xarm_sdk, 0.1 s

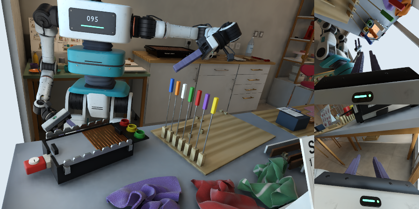R 297 -33 676, 42 82 -39, 71 -56 -43, 50. L 325 375 1068, 15 -78 -60, 91 -13 40, 22. Base. Camera 1137 244 1241, -92 8 -38, 4 99 11
right.set_servo_cartesian([297.2, -33.4, 676.2, -132.7, -54.7, 10.0])
right.set_gripper_position(332)
left.set_servo_cartesian([325.5, 374.8, 1068.2, 146.4, 43.8, 57.3])
left.set_gripper_position(145)
base.move(0.0, 0.0, 0.0)

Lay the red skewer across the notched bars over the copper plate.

right.set_servo_cartesian([297.9, -33.2, 675.9, -132.7, -54.6, 9.9])
left.set_servo_cartesian([333.4, 401.5, 1065.3, 145.6, 50.5, 62.7])
